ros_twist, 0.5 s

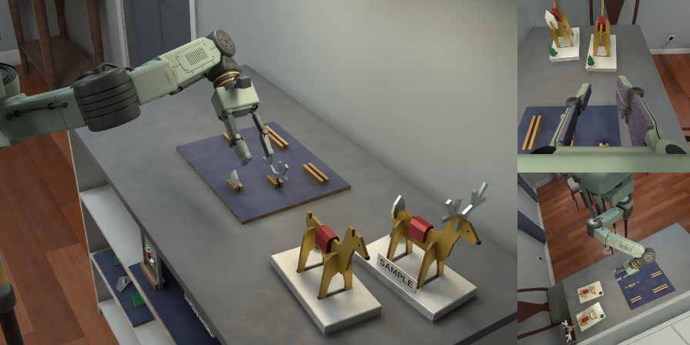R 592 -397 983, -23 -75 -62, -96 29 0, 42. Base. Camera -220 -1204 1677, 60 59 -55, 70 -71 1

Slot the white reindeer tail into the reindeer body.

twist: {linear: {x: 0.054, y: 0.195, z: -0.077}, angular: {x: -0.08, y: 0.03, z: 0.03}}
gripper: {position: 0.042}
cmd_vel: {linear: {x: 0.000, y: 0.000}, angular: {z: 0.000}}
